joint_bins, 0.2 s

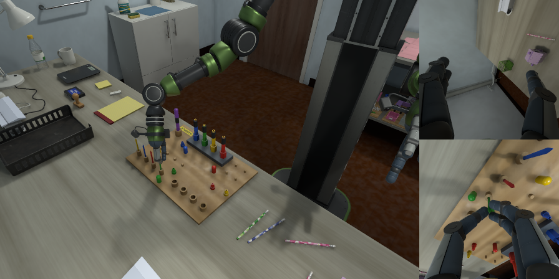R joints 28 29 43 42 -61 96, 604 -424 93, 0 0 -100, -79 -62 0, 0, tips 0 -8 146, 12 8 147, -12 6 147. L joints 0 -3 132 0 -110 0, 546 222 406, 86 0 -51, -51 0 -86, 126, tips 0 75 145, 12 -74 147, -12 -74 147. Torso joints 777. Base. Camera 1047 142 775, -60 -46 -65, -60 80 -1

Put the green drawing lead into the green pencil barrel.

128 127 132 127 126 130 0 128 128 127 128 127 127 128 127 127 128 128 128 128 128 128 255 128 128 128 128 128 128 128 128 128 128 128 128 128
